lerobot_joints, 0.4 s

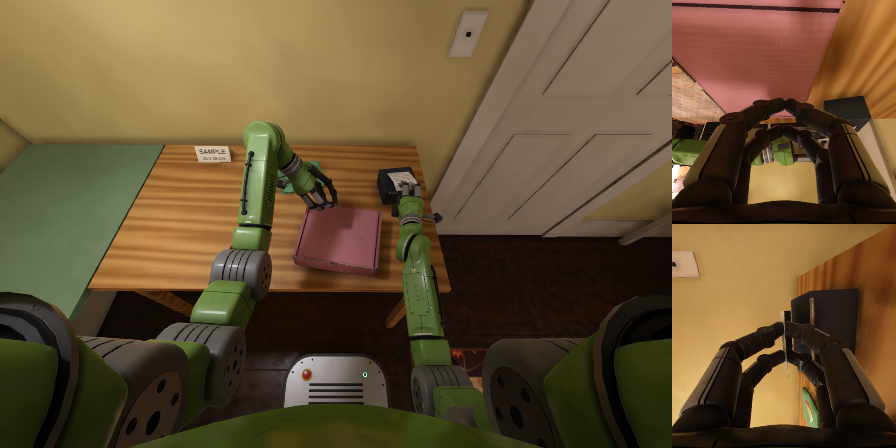R joints 0 -18 25 88 148 21 22, 640 -231 117, 97 -13 -18, -18 3 -98, 0, tips 19 -5 146, 18 6 146, -18 6 146, -18 -4 144. L joints -4 17 38 58 97 -146 -112, 561 21 146, -9 -57 -82, 99 -16 0, 0, tips 18 7 145, 18 -6 146, -18 -7 145, -18 6 146. Torso joints 706. Base. Head 0 57. Camera 104 0 739, 54 0 -84, 0 -100 0
{"right_j1.pos": -0.1, "right_j2.pos": -17.9, "right_j3.pos": 25.5, "right_j4.pos": 88.1, "right_j5.pos": 148.5, "right_j6.pos": 20.8, "right_j7.pos": 21.7, "right_grip.pos": 0, "right_thumb_x.pos": 18.5, "right_thumb_y.pos": -5.1, "right_thumb_z.pos": 145.9, "right_index_x.pos": 18.4, "right_index_y.pos": 5.7, "right_index_z.pos": 145.8, "right_middle_x.pos": -18.4, "right_middle_y.pos": 6.2, "right_middle_z.pos": 146.2, "right_ring_x.pos": -18.4, "right_ring_y.pos": -4.4, "right_ring_z.pos": 144.2, "left_j1.pos": -3.8, "left_j2.pos": 17.0, "left_j3.pos": 38.1, "left_j4.pos": 58.4, "left_j5.pos": 96.8, "left_j6.pos": -146.1, "left_j7.pos": -111.9, "left_grip.pos": 0, "left_thumb_x.pos": 18.2, "left_thumb_y.pos": 7.2, "left_thumb_z.pos": 145.5, "left_index_x.pos": 18.4, "left_index_y.pos": -5.8, "left_index_z.pos": 146.1, "left_middle_x.pos": -18.4, "left_middle_y.pos": -6.7, "left_middle_z.pos": 145.4, "left_ring_x.pos": -18.4, "left_ring_y.pos": 6.3, "left_ring_z.pos": 145.7, "t1.pos": 705.9, "forward.pos": 0.0, "left.pos": 0.0, "turn_left.pos": 0.0, "pan.pos": 0.0, "tilt.pos": 57.2}

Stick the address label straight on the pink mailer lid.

{"right_j1.pos": -0.1, "right_j2.pos": -19.2, "right_j3.pos": 27.2, "right_j4.pos": 89.4, "right_j5.pos": 150.2, "right_j6.pos": 22.5, "right_j7.pos": 18.9, "right_grip.pos": 0, "right_thumb_x.pos": 18.5, "right_thumb_y.pos": 10.3, "right_thumb_z.pos": 138.2, "right_index_x.pos": 18.4, "right_index_y.pos": -14.7, "right_index_z.pos": 134.6, "right_middle_x.pos": -18.4, "right_middle_y.pos": -17.8, "right_middle_z.pos": 132.1, "right_ring_x.pos": -18.4, "right_ring_y.pos": 8.7, "right_ring_z.pos": 139.1, "left_j1.pos": -3.8, "left_j2.pos": 17.0, "left_j3.pos": 38.0, "left_j4.pos": 58.4, "left_j5.pos": 96.8, "left_j6.pos": -146.1, "left_j7.pos": -111.9, "left_grip.pos": 0, "left_thumb_x.pos": 18.1, "left_thumb_y.pos": 4.8, "left_thumb_z.pos": 144.3, "left_index_x.pos": 18.4, "left_index_y.pos": -2.1, "left_index_z.pos": 144.8, "left_middle_x.pos": -18.4, "left_middle_y.pos": -3.7, "left_middle_z.pos": 144.2, "left_ring_x.pos": -18.4, "left_ring_y.pos": 3.0, "left_ring_z.pos": 144.3, "t1.pos": 705.9, "forward.pos": 0.1, "left.pos": -0.1, "turn_left.pos": 0.0, "pan.pos": 0.1, "tilt.pos": 57.2}
